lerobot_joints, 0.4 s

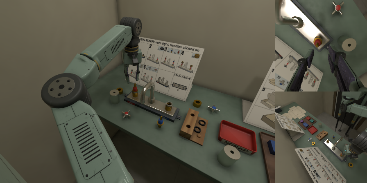R joints -75 105 80 72 79 104 135, 700 361 148, 0 1 -100, -70 71 0, 37. Torso joints 583. Base. Head 31 40. Camera 229 44 523, 66 40 -64, 52 -86 0
{"j1.pos": -74.6, "j2.pos": 104.8, "j3.pos": 79.8, "j4.pos": 71.8, "j5.pos": 79.1, "j6.pos": 103.8, "j7.pos": 135.5, "grip.pos": 31, "t1.pos": 583.2, "forward.pos": 0.0, "left.pos": 0.0, "turn_left.pos": 0.0, "pan.pos": 31.2, "tilt.pos": 39.6}

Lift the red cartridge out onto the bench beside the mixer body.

{"j1.pos": -74.7, "j2.pos": 104.7, "j3.pos": 79.4, "j4.pos": 74.3, "j5.pos": 78.3, "j6.pos": 103.8, "j7.pos": 132.9, "grip.pos": 31, "t1.pos": 583.2, "forward.pos": 0.1, "left.pos": 0.1, "turn_left.pos": 0.0, "pan.pos": 31.1, "tilt.pos": 39.6}
